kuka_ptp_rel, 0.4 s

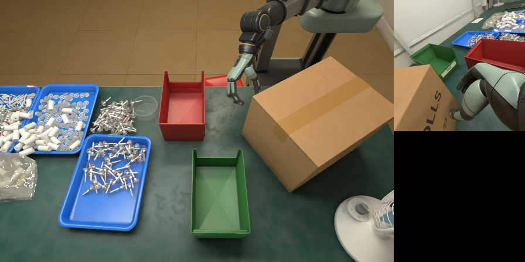R joints 48 94 87 103 28 -55 30, 618 -447 142, 58 42 -70, 40 -89 -20, 44, tips 15 17 125, 21 76 125, 4 76 125, -12 77 122. Torso joints 490. Camera 1115 -604 759, -51 -2 -86, -1 100 -1

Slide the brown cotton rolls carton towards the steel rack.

PTP_REL {A1 -0.17, A2 1.18, A3 45.8, A4 45.5, A5 2.70, A6 -2.69, A7 -7.48}
GRIP(44.2)
